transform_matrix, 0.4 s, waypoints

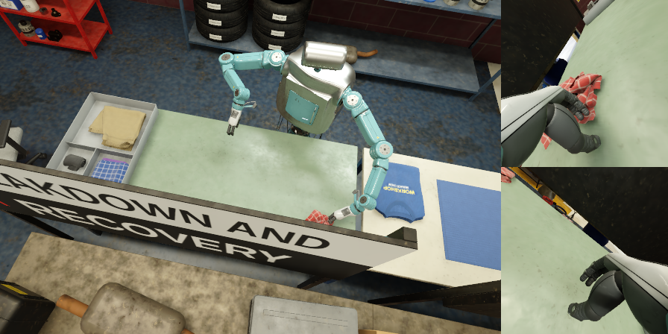R 477 -241 153, 5 1 -100, 99 16 5, 47, tips 15 16 124, 21 78 126, 4 78 125. L 527 512 15, 3 -2 -100, -84 54 -4, 42, tips 15 -18 124, 21 -75 125, 4 -76 125. Base. Camera 1263 366 1585, -40 -24 -89, -59 81 5
right matrix: -0.164 0.985 0.049 0.477 0.986 0.164 0.007 -0.241 -0.001 0.050 -0.999 0.153; gripper: 0.047; thumb: 0.015 0.016 0.124; index: 0.021 0.078 0.126; middle: 0.004 0.078 0.125
left matrix: -0.541 -0.841 0.033 0.527 -0.841 0.540 -0.021 0.512 0.000 -0.039 -0.999 0.015; gripper: 0.042; thumb: 0.015 -0.018 0.124; index: 0.021 -0.075 0.125; middle: 0.004 -0.076 0.125
base: 0.000 0.000 0.000

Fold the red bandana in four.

right matrix: -0.164 0.985 0.048 0.478 0.986 0.164 0.006 -0.240 -0.002 0.048 -0.999 0.153
left matrix: -0.544 -0.839 0.033 0.528 -0.839 0.543 -0.023 0.510 0.001 -0.040 -0.999 0.012; gripper: 0.028; thumb: 0.016 -0.030 0.123; index: 0.021 -0.067 0.124; middle: 0.004 -0.071 0.124
